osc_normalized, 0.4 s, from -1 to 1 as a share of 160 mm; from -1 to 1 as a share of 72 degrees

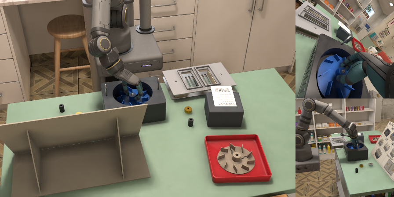R 471 -2 855, -1 4 -100, 62 78 2, 22, tips 12 21 104, 20 55 105, 5 56 105. Base. Camera 1562 -182 1748, -75 16 -64, 21 98 0

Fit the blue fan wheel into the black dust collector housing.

[0.039, -0.110, 0.430, -0.004, -0.001, -0.018, -0.14, 0.002, -0.082, 0.000, 0.000, 0.095, 0.000, 0.000, 0.088, 0.001, 0.000, 0.000, 0.000]
